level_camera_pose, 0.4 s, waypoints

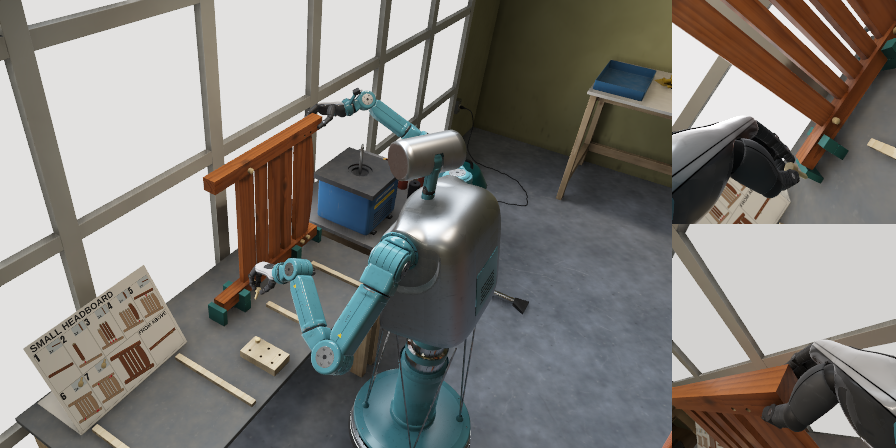R -27 932 1881, -50 34 -80, -85 0 53, 38, tips 16 18 124, 21 71 126, 4 72 125. L -172 1274 1377, -31 95 3, 70 26 -66, 9, tips 15 -34 124, 21 -59 126, 4 -57 124. Base. Camera 1474, 3 59 81, 100 -6 0
R493733720450534420415500553038t500500500i500500500m500500500 L457819594469595503570526434009t500500500i500500500m500500500 B500500500

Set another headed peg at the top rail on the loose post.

R493733720450534420415500553024t503538487i499475491m500484494 L462804615448585510554542426000t503483494i499515494m501505498
